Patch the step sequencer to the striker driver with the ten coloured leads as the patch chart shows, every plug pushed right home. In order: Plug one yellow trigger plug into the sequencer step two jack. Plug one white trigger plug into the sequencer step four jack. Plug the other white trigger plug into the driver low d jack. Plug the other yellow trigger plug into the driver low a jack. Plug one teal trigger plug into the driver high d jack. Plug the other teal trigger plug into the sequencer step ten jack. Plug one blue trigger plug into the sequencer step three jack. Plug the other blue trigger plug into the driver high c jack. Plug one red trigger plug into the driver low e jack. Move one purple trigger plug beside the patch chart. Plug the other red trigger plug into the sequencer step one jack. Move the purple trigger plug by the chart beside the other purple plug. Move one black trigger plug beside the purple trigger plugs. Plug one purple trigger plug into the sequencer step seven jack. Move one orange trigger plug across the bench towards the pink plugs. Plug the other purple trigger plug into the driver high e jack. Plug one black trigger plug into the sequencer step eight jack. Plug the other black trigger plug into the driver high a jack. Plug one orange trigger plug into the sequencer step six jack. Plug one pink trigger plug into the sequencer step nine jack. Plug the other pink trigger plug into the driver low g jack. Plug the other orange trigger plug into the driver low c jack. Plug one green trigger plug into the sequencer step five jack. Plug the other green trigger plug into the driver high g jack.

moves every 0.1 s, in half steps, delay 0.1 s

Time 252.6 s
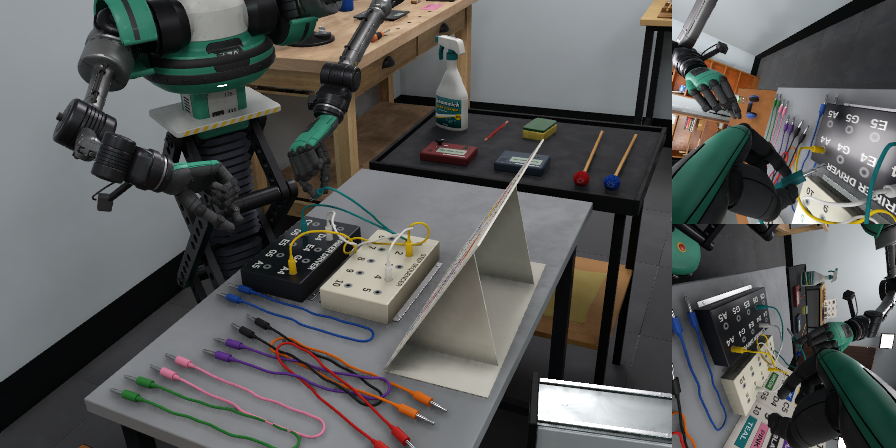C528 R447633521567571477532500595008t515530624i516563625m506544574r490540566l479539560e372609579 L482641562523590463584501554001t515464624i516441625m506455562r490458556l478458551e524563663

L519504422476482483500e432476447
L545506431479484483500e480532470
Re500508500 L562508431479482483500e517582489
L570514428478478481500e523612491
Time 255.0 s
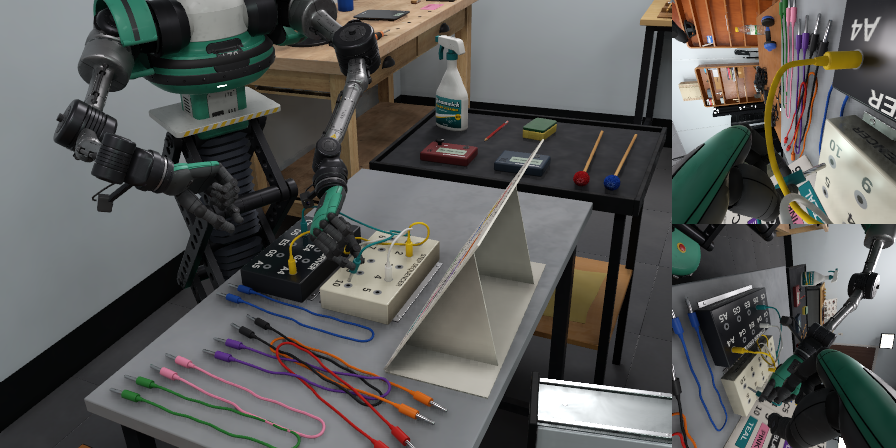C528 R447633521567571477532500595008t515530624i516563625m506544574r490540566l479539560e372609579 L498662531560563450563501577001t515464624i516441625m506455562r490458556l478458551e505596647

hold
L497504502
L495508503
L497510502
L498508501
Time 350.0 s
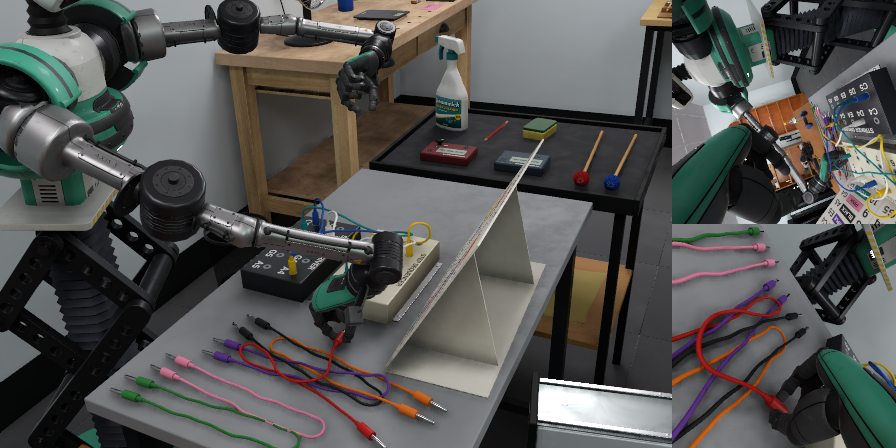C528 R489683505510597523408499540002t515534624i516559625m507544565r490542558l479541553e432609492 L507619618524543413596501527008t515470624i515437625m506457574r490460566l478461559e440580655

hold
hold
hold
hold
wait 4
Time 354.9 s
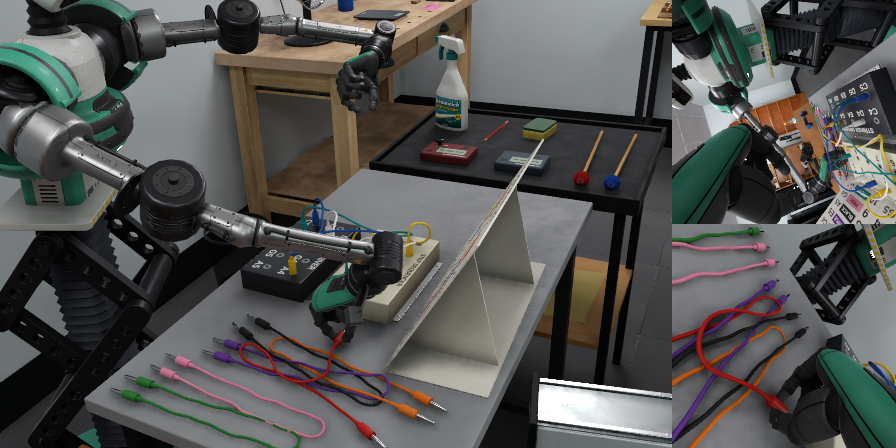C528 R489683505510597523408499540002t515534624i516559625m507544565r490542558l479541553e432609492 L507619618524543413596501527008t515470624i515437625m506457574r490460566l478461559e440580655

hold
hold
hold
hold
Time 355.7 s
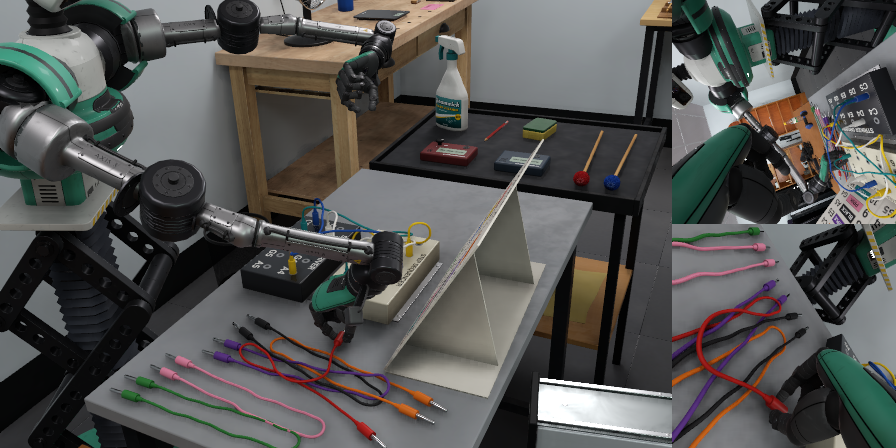C528 R489683505510597523408499540002t515534624i516558625m507544565r490542558l479541553e432609492 L507619618524543413596501527008t515470624i515437625m506457574r490460566l478461559e440580655

hold
hold
Ri500497499
Rt500502500i500499500
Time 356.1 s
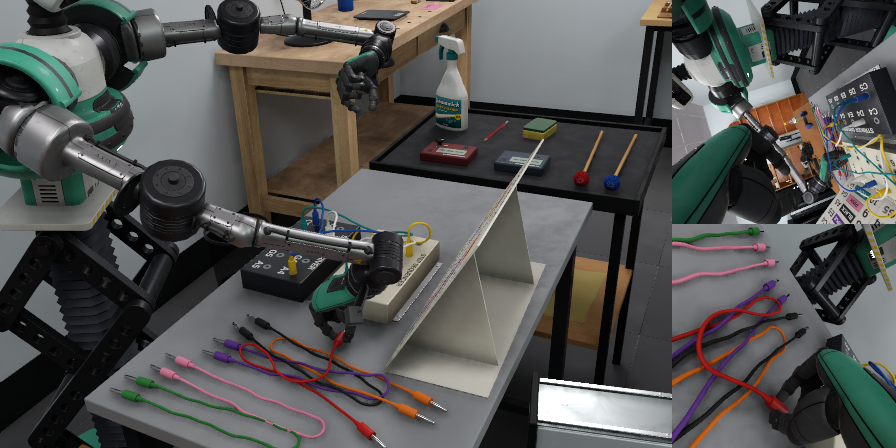C528 R489683505510597523408499540002t515534624i516558625m507544565r490542558l479541553e432609492 L507619618524543413596501527008t515470624i515437625m506457574r490460566l478461559e440580655

Rt500499500i500501500
Rt500498500i500501500
Rt500498500i500502500
Rt501498500i500502500
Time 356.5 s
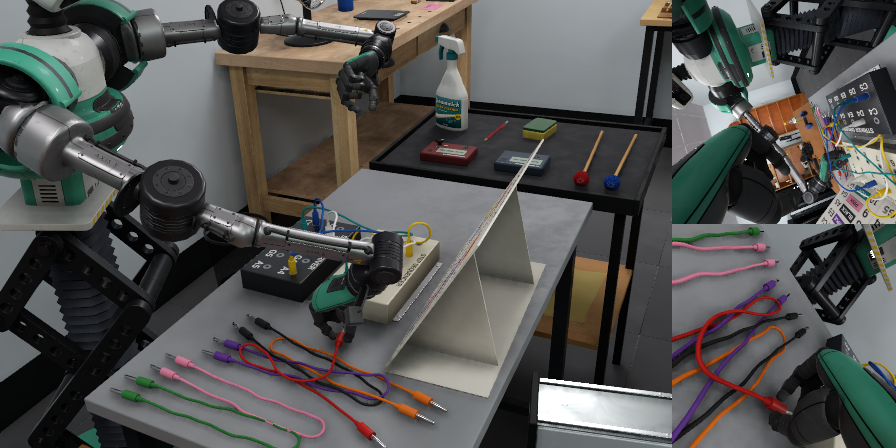C528 R489683505510597523408499540005t515532625i516560625m507544565r490542558l479541553e432609492 L507619618524543413596501527008t515470624i515437625m506457574r490460566l478461559e440580655

hold
Rt500499500
R500498500
R500484500
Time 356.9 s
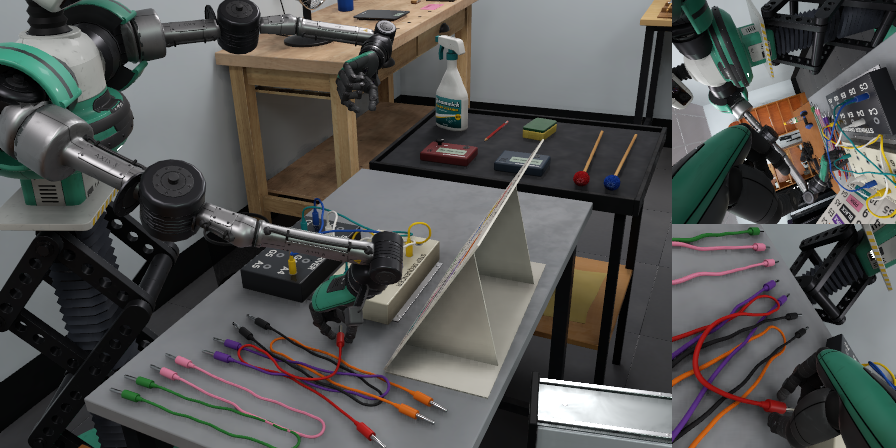C528 R489683505510597524408499540007t515531625i516562625m507544565r490542558l479541553e432609492 L507619618524543413596501527008t515470624i515437625m506457574r490460566l478461559e440580655

R500466500500504500500t500499500m500500501r500500501l500500501
R497452499498518501500i499501500m500499505r500498503l500500502
R496446498497532502500r500497504l500500503
R494448499497548502500m499500505l500498504
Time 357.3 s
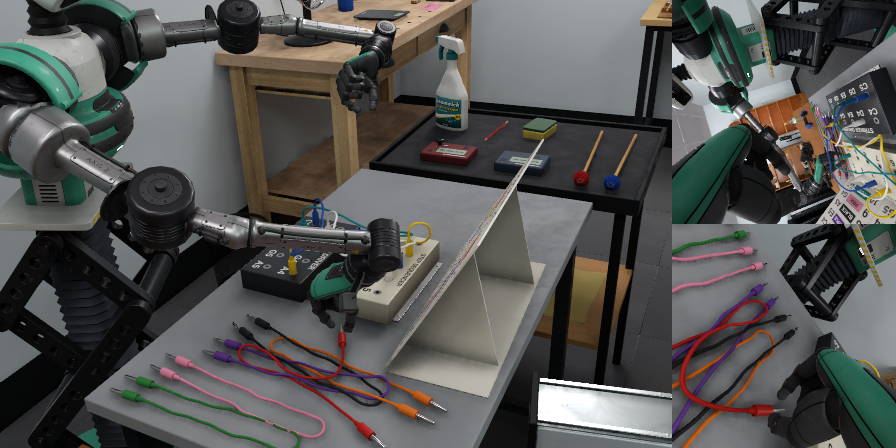C528 R489676505511597522412500548008t515530625i516562625m507543568r490541560l478541554e429609485 L507619618524543413596501527008t515470624i515437625m506457574r490460566l478461559e440580655

R494454499496556505500m499500504r500500502e454498432
R494460499496560505500m500500502r500500502l500498503e453496438
R496464501496562505500m500500502l500500502
R494474499498562504500m500500502r500500502
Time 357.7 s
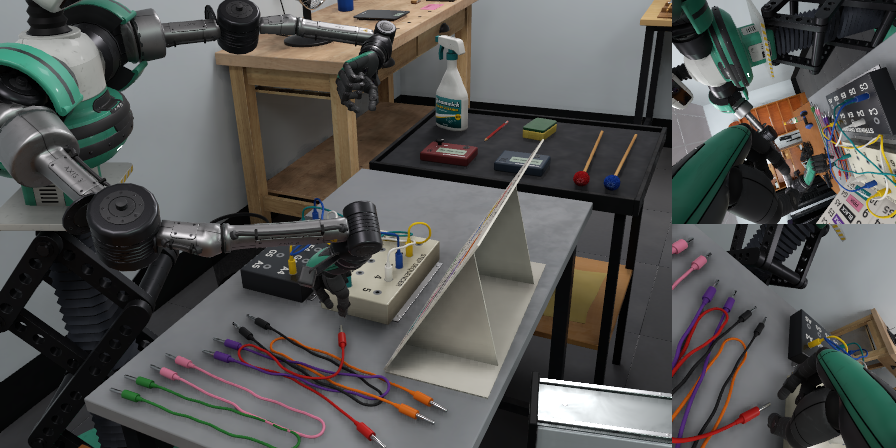C528 R489666504516598513437500578008t515530625i515563625m506543572r490539563l478539558e420609472 L507619618524543413596501527008t515470624i515437625m506457574r490460566l478461559e440580655

R494484499499562506500l501500501
R494492499499562506500
R494498499499562506500r500501501
R493500497499562506500
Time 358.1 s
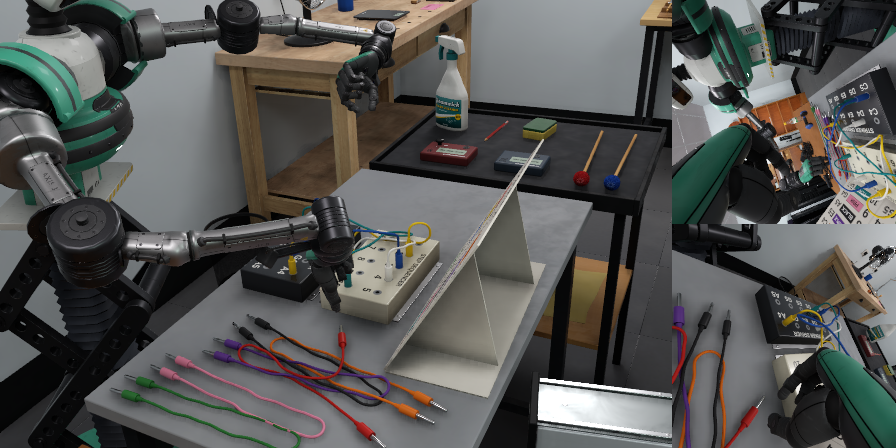C528 R487663504515599504477500597008t515530625i515563625m506543574r491539565l479539560e410609463 L507619618524543413596501527008t515470624i515437625m506457574r490460566l478461559e440580655

R493500497499562506500
R495500496501562504500e459484468
R496500498502562506500
R495500496502562506500
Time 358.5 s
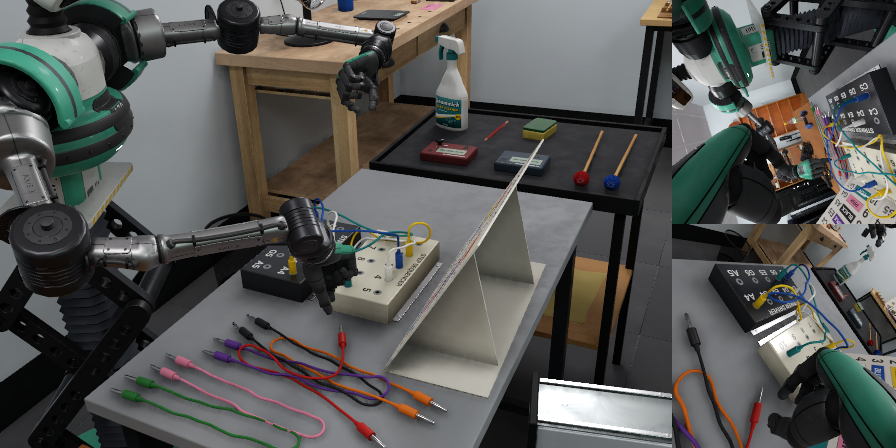C528 R486664503512599497522500598008t515530625i515563625m506543574r491540566l479539560e401607456 L507619618524543413596501527008t515470624i515437625m506457574r490460566l478461559e440580655

R493500497502562506500
R493500497503562505500
R496500498503560505500
R495498496503560505500
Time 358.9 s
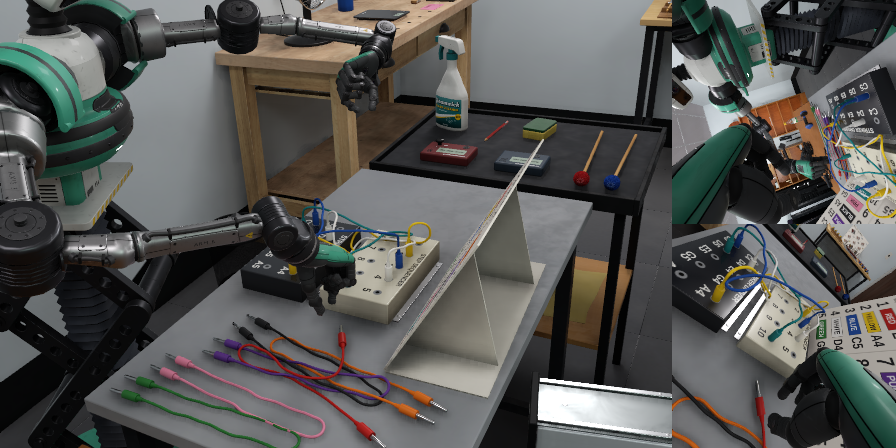C528 R485664502506600496562500579008t515530625i515563625m506543574r491540566l479539560e394604451 L507619618524543413596501527008t515470624i515437625m506457574r490460566l478461559e440580655

R495498496503562505500
R495500496505564504500
R495500496504562502500
R495502496504562502500
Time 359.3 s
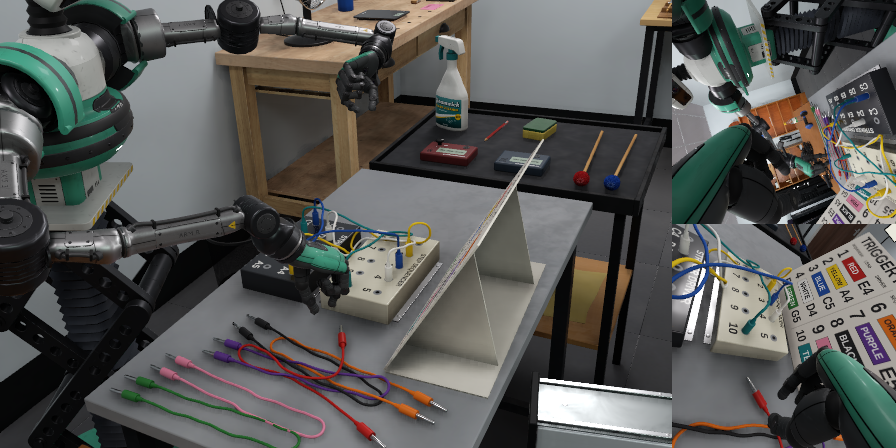C528 R484664501501600497589500545008t515530625i515563625m506543574r491540566l479539560e390602449 L507619618524543413596501527008t515470624i515437625m506457574r490460566l478461559e440580655

R495506496506562501500
R495516496506562501500
R496524498506562501500
R496530498504562499500
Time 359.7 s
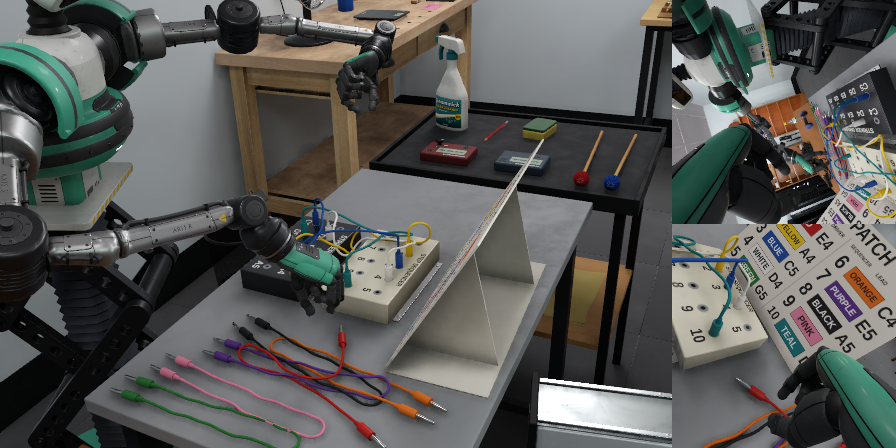C528 R483667500500600502600500497008t515530625i515563625m506543574r491540566l479539560e389606451 L507619618524543413596501527008t515470624i515437625m506457574r490460566l478461559e440580655

R496530498504560499500e511534519
R496524498504550499500e511526517
R496516498502534499500
R497510499500518500500
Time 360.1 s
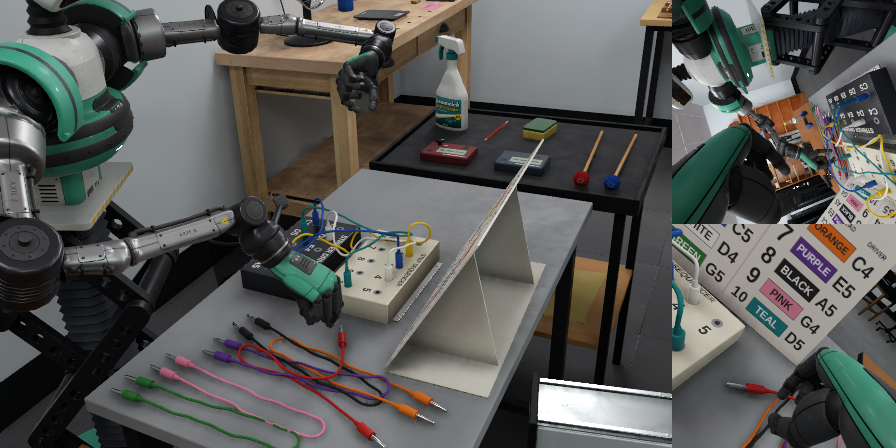C528 R482672500502600505593500463008t515530625i515563625m506543574r491540566l479539560e391612454 L507619618524543413596501527008t515470624i515437625m506457574r490460566l478461559e440580655

hold
hold
hold
R504504502500490500500
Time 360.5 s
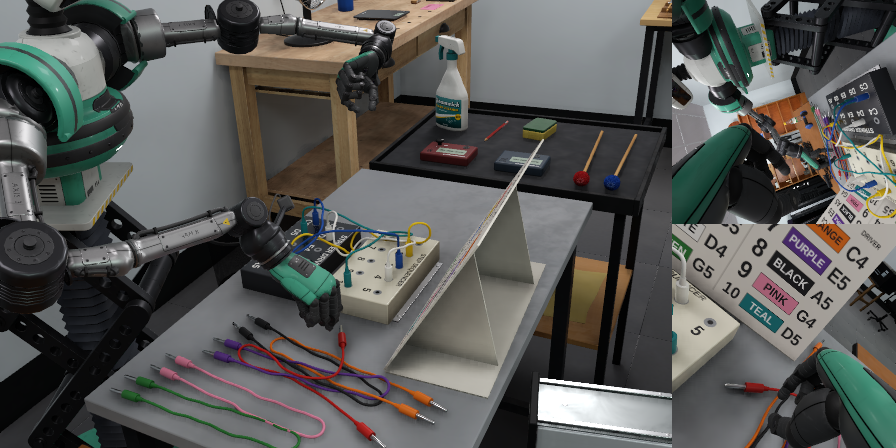C528 R482672500502600505592500460008t515530625i515563625m506543574r491540566l479539560e391612454 L507619618524543413596501527008t515470624i515437625m506457574r490460566l478461559e440580655

R511510505500480500500
R519516506500470500500
R523518509500466500500
R523518509500464500500
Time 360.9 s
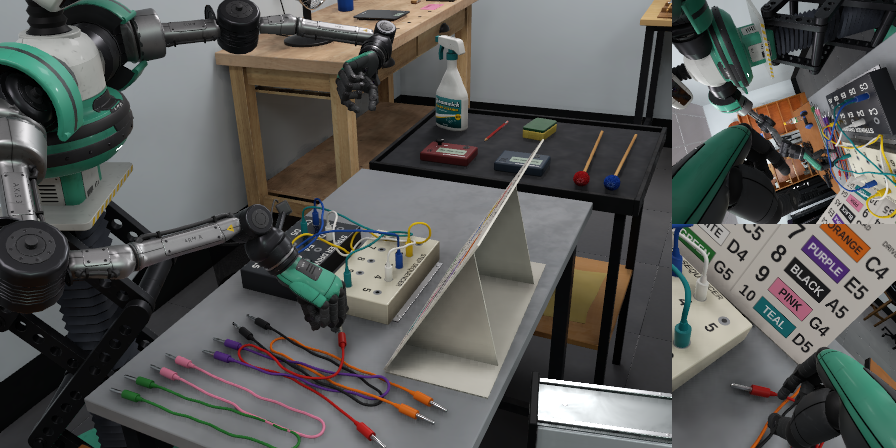C528 R485675501501600505597501475008t515530625i515563625m506543574r491540566l479539560e392612454 L507619618524543413596501527008t515470624i515437625m506457574r490460566l478461559e440580655

R523518509500462500500
R521518510501464497500
R520520508501468497500
R513524505502480499500
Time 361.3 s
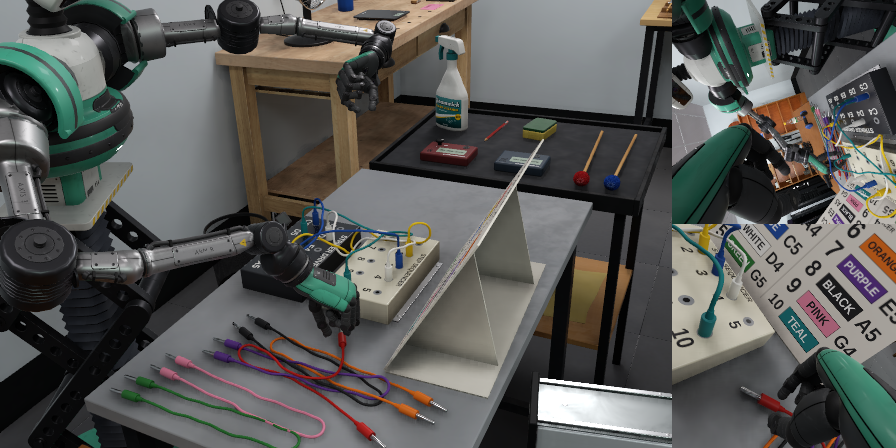C528 R490679503500600505600500501008t515530625i515563625m506543574r491540566l479539560e394613456 L507619618524543413596501527008t515470624i515437625m506457574r490460566l478461559e440580655

R506528501
R500524500500498500500
R498518501
hold
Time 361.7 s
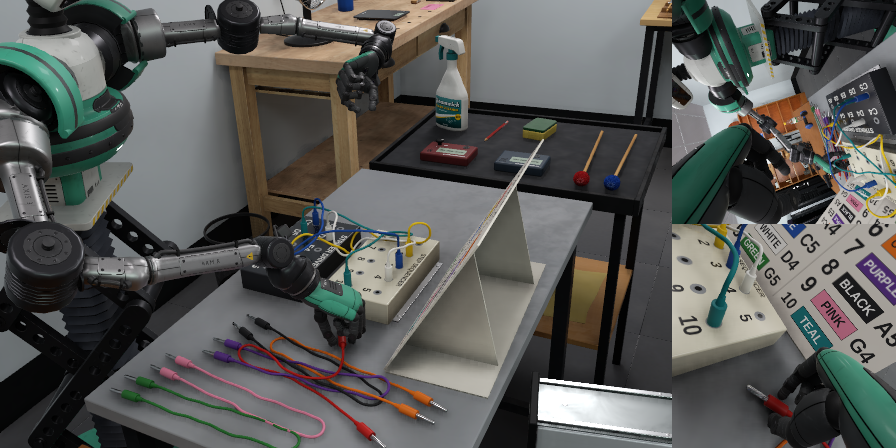C528 R491683504500600505600500508008t515530625i515562625m506543574r491540566l479539560e395614457 L507619618524543413596501527008t515470624i515437625m506457574r490460566l478461559e440580655

Rt500501500i500501501
hold
Ri500502501
Rt500504499i500498500
Rt500506500i500495500
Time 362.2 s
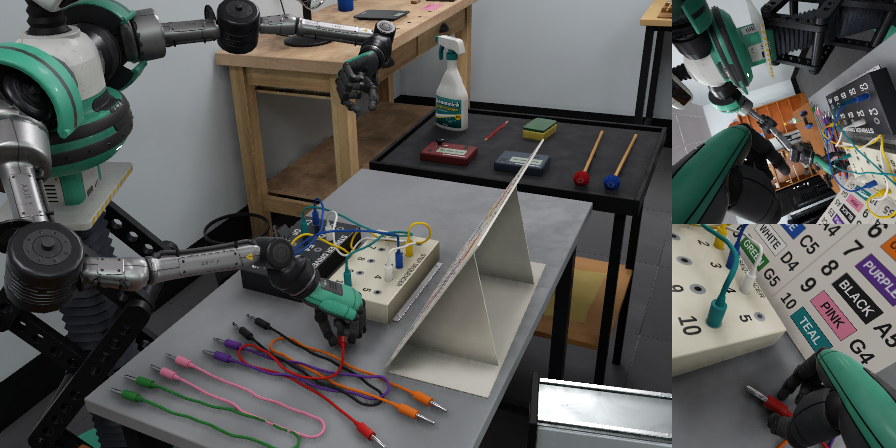C528 R491683504500600505600499508007t515530625i515562626m506543574r491540566l479539560e395614457 L507619618524543413596501527008t515470624i515437625m506457574r490460566l478461559e440580655

hold
Rt500504500i501494500
Rt501503499i501495499
Rt501509497i502490497m500500498r499500498l500500498
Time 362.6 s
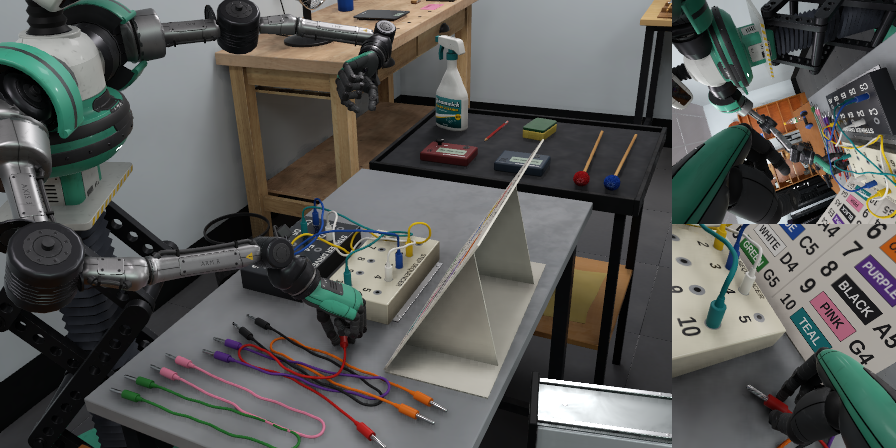C528 R491683504501600505600499508003t515534625i515560626m506543574r491540566l479539560e395614457 L507619618524543413596501527008t515470624i515437625m506457574r490460566l478461559e440580655

Rt502514495i503485494m500500497r500500497l500500497
Rt501514495m500500497
Rt501515495i502484494m500500497r500500497l501500497
Rm500500497r500500497
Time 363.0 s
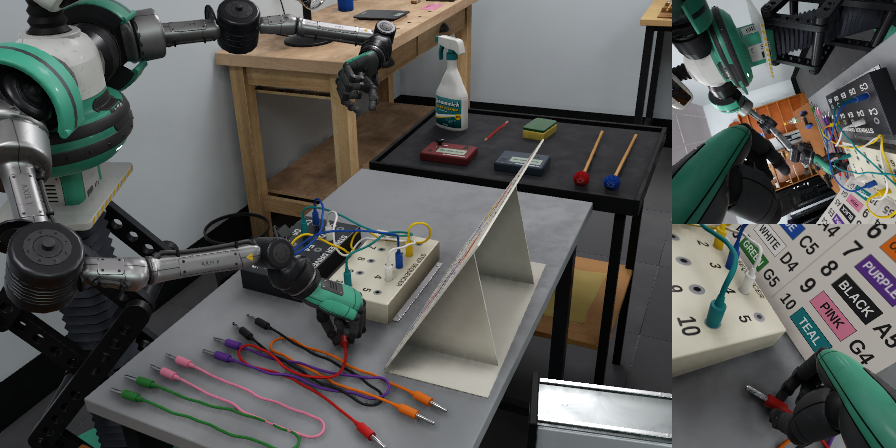C528 R491683504501600505600499508001t515535624i516558626m506543571r490540563l479539557e395615457 L507619618524543413596501527008t515470624i515437625m506457574r490460566l478461559e440580655

Rm500500497l501501498
Rt502515495m500500497r500500497l500500498
R496510498501500502500
R495510496509500503500m500500497r500501497l500500498
R495508493522500504500
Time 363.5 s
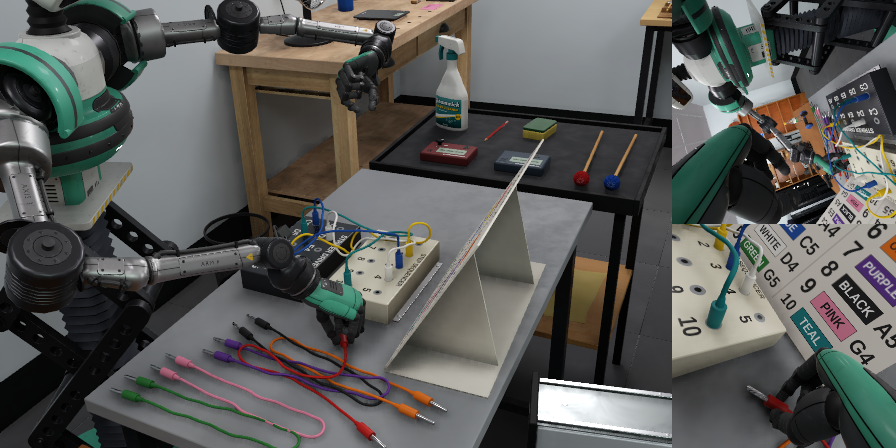C528 R491683504501600505600499508001t515535624i516558626m506544568r491540559l479539554e395615457 L507619618524543413596501527008t515470624i515437625m506457574r490460566l478461559e440580655

R496508491531500506500m500500497l500501498
R498508489536500507500
R497508488541502506500m500501498r499501499l500501499
R497508488541502506500
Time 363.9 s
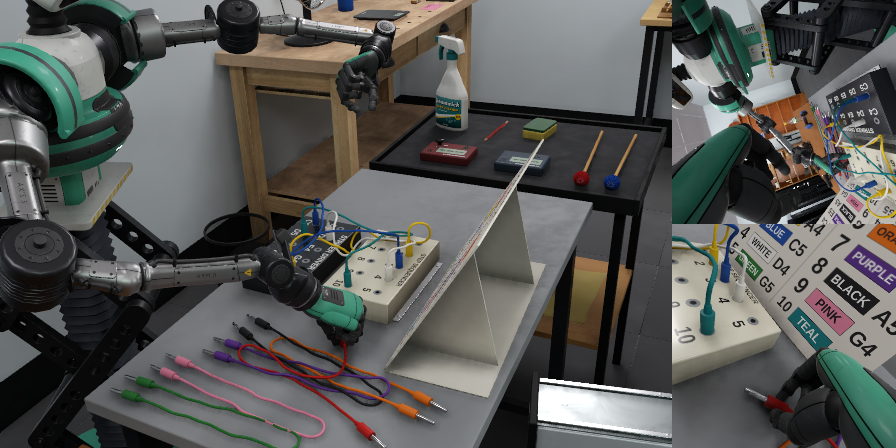C528 R491683503498597525600500508001t515535624i516558626m507544565r491541557l479540552e393613455 L507619618524543413596501527008t515470624i515437625m506457574r490460566l478461559e440580655

R498510489539502505500
R498510489539500505500m500501499r500502499l500501499
R498510489539500505500
R499510491539500505500
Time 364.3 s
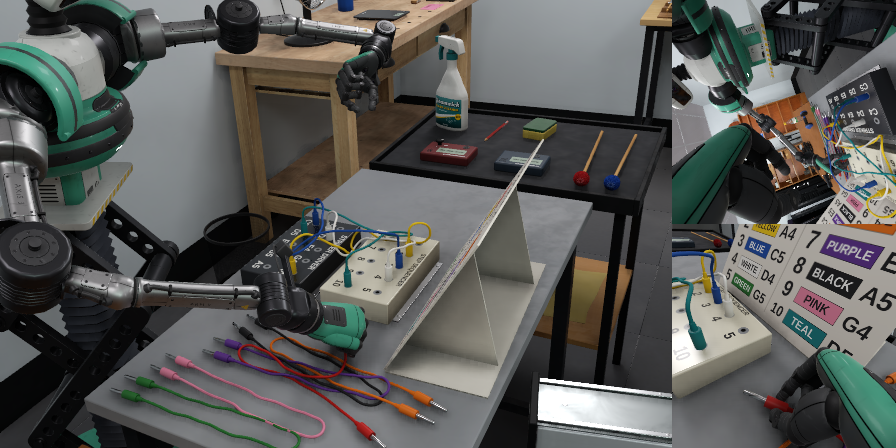C528 R491684502496586551600500507001t515535624i516558626m507545564r490542556l478541551e392614456 L507619618524543413596501527008t515470624i515437625m506457574r490460566l478461559e440580655

R499510491536500502500
R497508492530500501500
R497508495518500502500
R498506497
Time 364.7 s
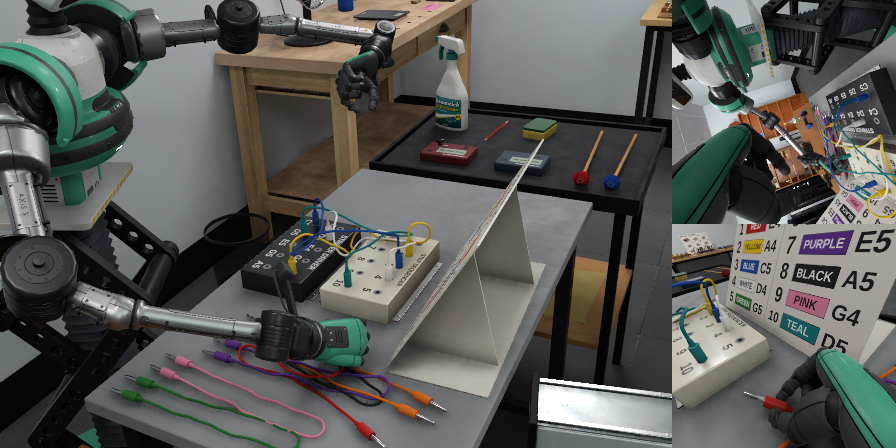C528 R491684501495571571600499508002t516535624i516558626m507546563r490543556l478542551e391621460 L507619618524543413596501527008t515470624i515437625m506457574r490460566l478461559e440580655

hold
hold
hold
hold
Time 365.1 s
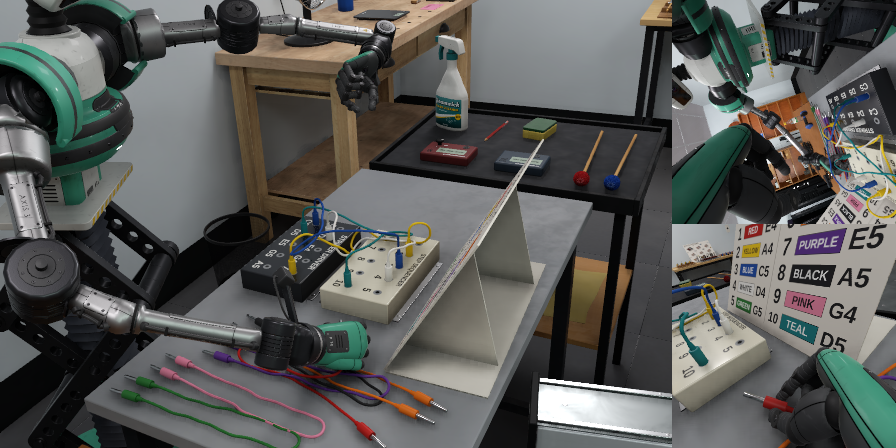C528 R491684501495568573600499507002t516535624i516558626m507546563r490543556l478542550e392622461 L507619618524543413596501527008t515470624i515437625m506457574r490460566l478461559e440580655

hold
R497502499
R498500501
R498496501
R498488501
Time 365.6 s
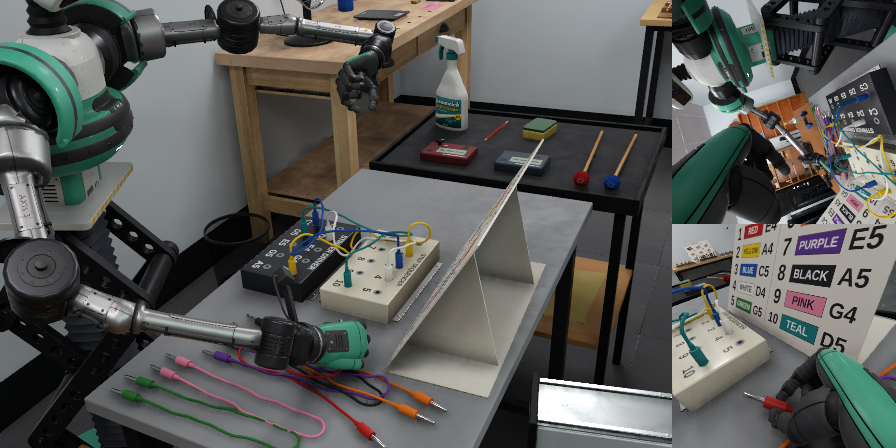C528 R491684501495569573600500507002t516535624i516558626m507546563r490543556l478542550e391622461 L507619618524543413596501527008t515470624i515437625m506457574r490460566l478461559e440580655

R498472501
R496458505497498499500
R487450516490492500500e494458470
R477448530482484498500
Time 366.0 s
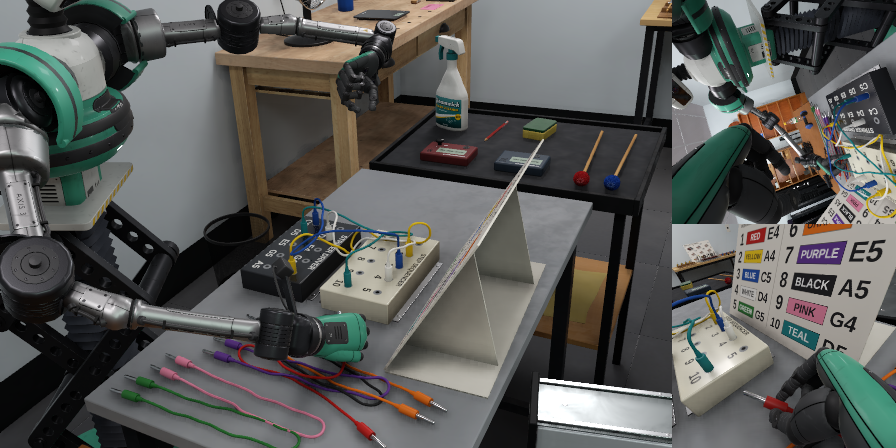C528 R491679502494569572600500508002t516535624i516558626m507546563r490543556l478542550e390619458 L507619618524543413596501527008t515470624i515437625m506457574r490460566l478461559e440580655

R471450539475478495500
R466454545472476495500
R464454546471476493500
R462454548471476493500
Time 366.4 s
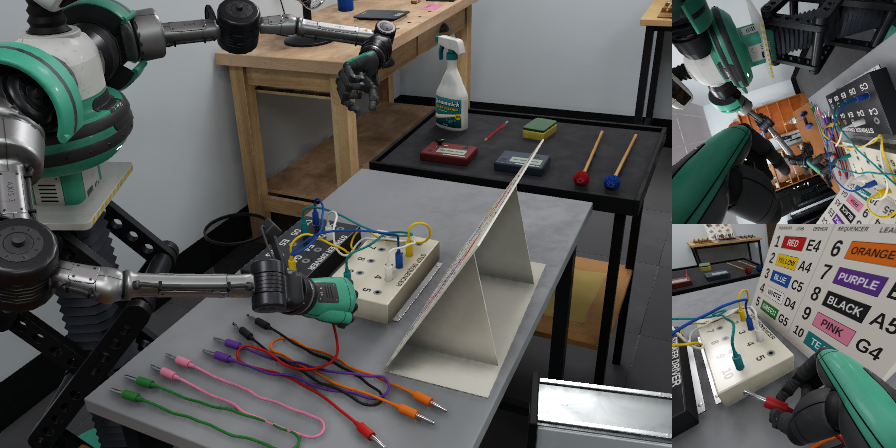C528 R484668510487582556597500523002t515535624i516558626m507546563r490543556l478542550e389607451 L507619618524543413596501527008t515470624i515437625m506457574r490460566l478461559e440580655

R462456548470476491500
R463456549472474490500
R463456549472474488500
R462456548472474488500
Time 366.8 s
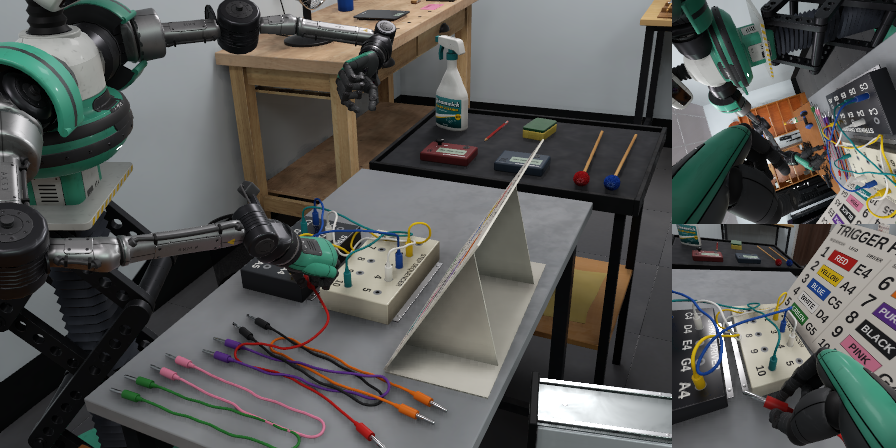C528 R477659519485593535592500540002t515535624i516558626m507546563r490543556l478542550e390602449 L507619618524543413596501527008t515470624i515437625m506457574r490460566l478461559e440580655

R461456549474476486500
R461458549474476484500
R463460549474474484500
R470464548476474483500
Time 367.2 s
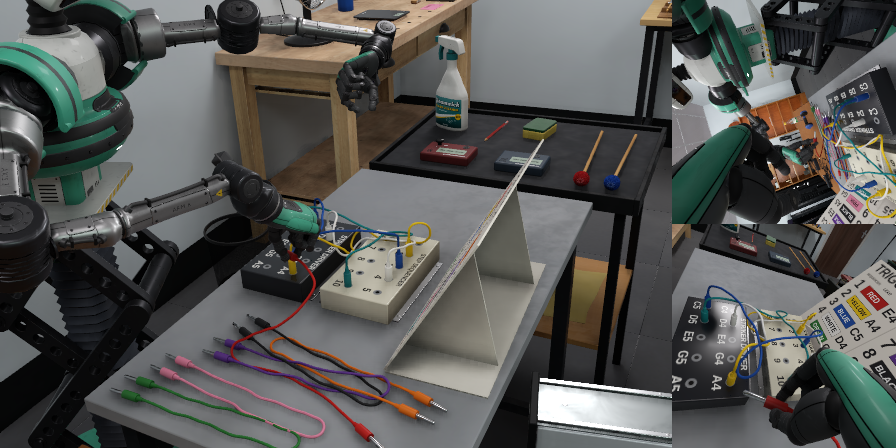C528 R470652527490598516585500553002t515535624i516558626m507546563r490543556l478542550e391601449 L507619618524543413596501527008t515470624i515437625m506457574r490460566l478461559e440580655

R485474549478474481500
R499484549476474480500
R509492549476476480500
R514496549478476479500
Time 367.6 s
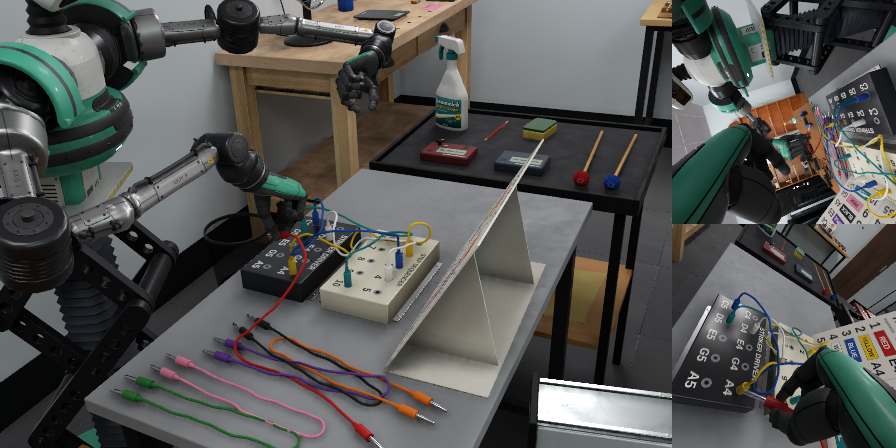C528 R467646538504600496572500570002t515535624i516558626m507546563r490543556l478542550e400605455 L507619618524543413596501527008t515470624i515437625m506457574r490460566l478461559e440580655

R516498548480476478500
R517496546481474476500
R517496546483474475500
R514498546484476472500
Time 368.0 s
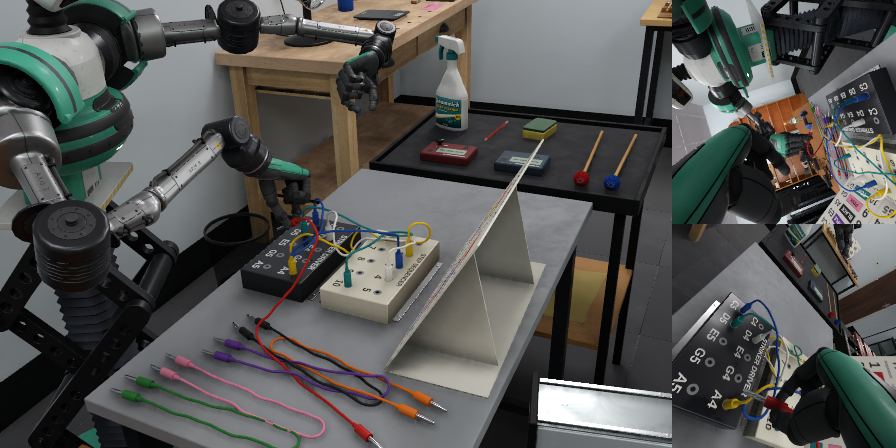C528 R471646547522596483558501581002t515535624i516558626m507546563r490543556l478542550e408610462 L507619618524543413596501527008t515470624i515437625m506457574r490460566l478461559e440580655

R514498546485476471500e528508527
R514498546486474473500
R516498545488474472500
R516498545490476471500
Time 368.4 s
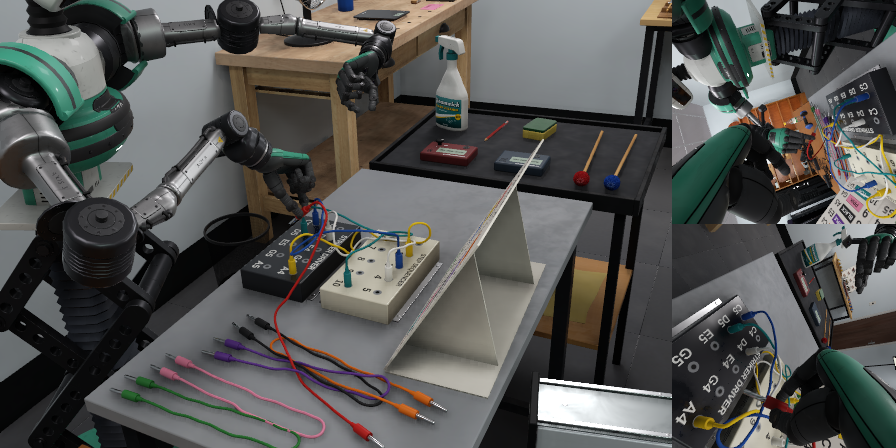C528 R476645556543588479543500590002t515535624i516558626m507546563r490543556l478542550e414612467 L507619618524543413596501527008t515470624i515437625m506457574r490460566l478461559e440580655

R515500543490476471500
R514504541490476471500
R509522535491476470500
R504540527494476470500
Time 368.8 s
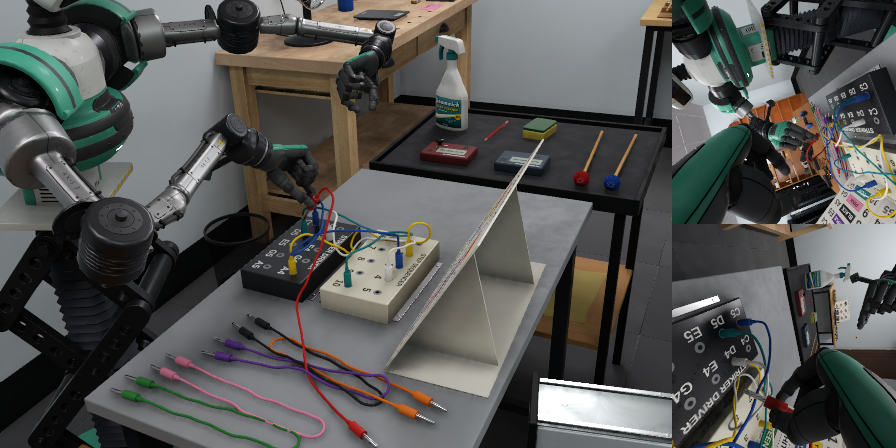C528 R480645565564575481527500596002t516535624i516558626m507546563r490543556l478542550e416614471 L507619618524543413596501527008t515470624i515437625m506457574r490460566l478461559e440580655

R498544518497480478500
R497536509499486484500
R496522505
hold
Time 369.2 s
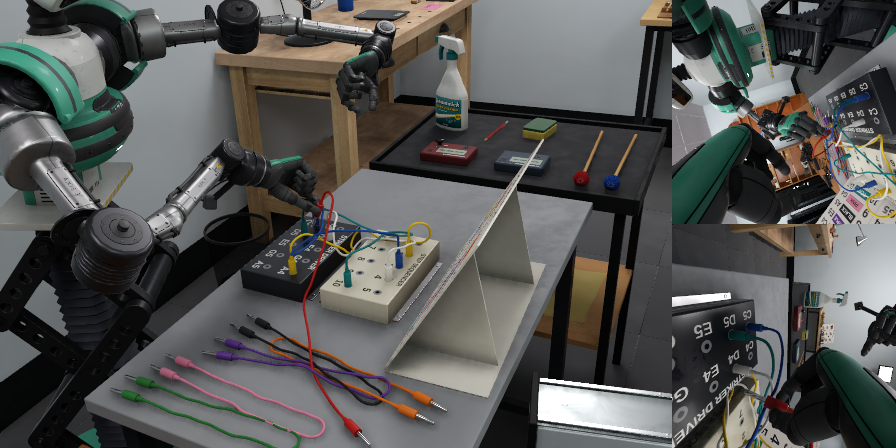C528 R480652569575565488516500599002t516535624i516558626m507546563r490543556l478542550e413618471 L507619618524543413596501527008t515470624i515437625m506457574r490460566l478461559e440580655

hold
hold
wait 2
R499498498499500498500
hold
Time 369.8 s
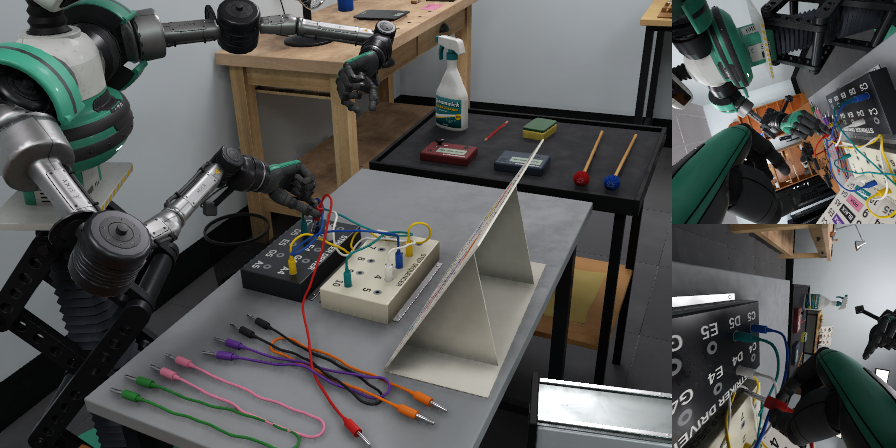C528 R480653569576564488515500599002t516535624i516558626m507546563r490543556l478542550e412618471 L507619618524543413596501527008t515470624i515437625m506457574r490460566l478461559e440580655

R501504497499500496500
R504510495500500490500
R504518495498500487500
R501526494499500488500
